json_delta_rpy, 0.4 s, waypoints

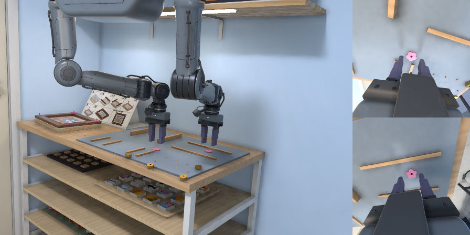R 433 -196 54, 0 0 -100, -20 -98 0, 42. L 313 -5 54, 0 0 -100, -12 -99 0, 42. Base. Camera -841 -674 402, 88 44 -18, 46 -89 6

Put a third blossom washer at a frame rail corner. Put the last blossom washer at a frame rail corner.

{"right": {"position": {"x": 0.1, "y": -1.7, "z": -33.7}, "rotation": {"roll": -0.2, "pitch": 0.4, "yaw": -0.3}}, "left": {"position": {"x": 0.9, "y": -0.5, "z": -33.3}, "rotation": {"roll": 0.0, "pitch": 0.0, "yaw": 0.2}}, "base": {"forward": 0.0, "left": 0.2, "turn_left": 0.0}}
